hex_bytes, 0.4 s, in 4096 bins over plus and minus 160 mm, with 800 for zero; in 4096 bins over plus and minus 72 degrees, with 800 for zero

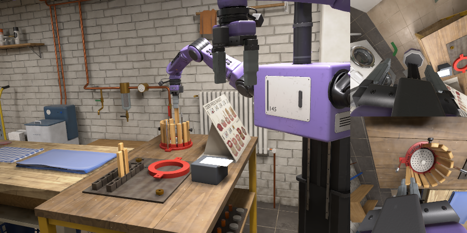R -10 280 1795, -1 100 0, -17 -1 -99, 11. L 131 58 721, 0 100 0, -49 0 87, 94. Base. Camera 494, -1 19 98, 100 6 0

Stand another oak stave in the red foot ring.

805805A628027F77FCFFF800800800800800800000800800800
